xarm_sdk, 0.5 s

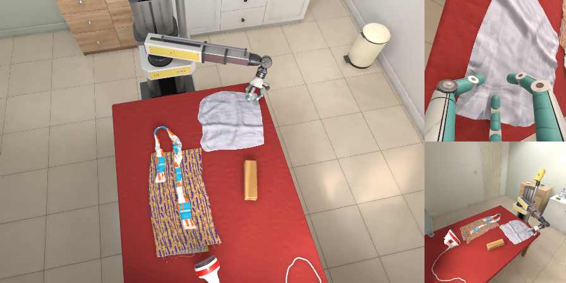R 428 515 23, 50 -42 -76, -28 -91 32, 46, tips 0 -30 146, 28 16 147, -26 16 146. Camera 1444 39 1603, -44 10 -89, 20 98 1
arm.set_servo_cartesian([428.1, 515.4, 23.2, 157.2, -34.4, -3.6])
arm.set_gripper_position(274)
arm.move_thumb(0.0, -30.0, 145.5)
arm.move_index(27.6, 16.3, 146.6)
arm.move_middle(-26.3, 15.7, 146.2)

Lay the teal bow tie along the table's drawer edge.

arm.set_servo_cartesian([468.6, 485.8, 52.3, 150.2, -42.0, 8.3])
arm.set_gripper_position(318)
arm.move_thumb(0.0, -34.8, 146.9)
arm.move_index(29.0, 17.4, 146.9)
arm.move_middle(-29.6, 17.0, 147.0)
